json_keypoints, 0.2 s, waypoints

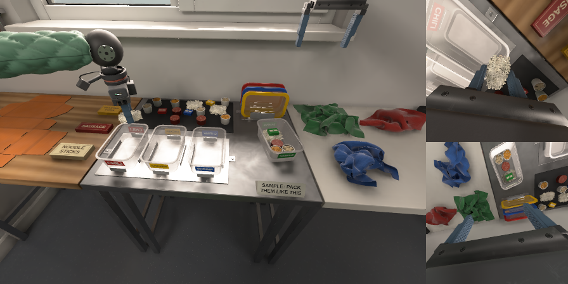R 710 -243 1139, 0 0 -100, 0 100 0, 110. L 630 332 921, 0 0 -100, 90 44 0, 45. Head 5 42. Camera 144 8 1268, 73 6 -68, 8 -100 0
{"right": {"points": [710.6, -242.9, 1258.6, 710.3, -308.1, 1138.7, 710.3, -178.1, 1138.5]}, "left": {"points": [630.0, 332.1, 1041.2, 659.3, 346.0, 921.2, 601.3, 317.8, 921.2]}, "head": [0.081, 0.735]}

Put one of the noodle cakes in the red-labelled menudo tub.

{"right": {"points": [710.3, -242.8, 1258.6, 710.2, -307.9, 1138.7, 710.2, -177.9, 1138.5]}, "left": {"points": [596.2, 329.5, 1035.9, 627.5, 333.7, 915.9, 564.9, 324.5, 915.9]}}
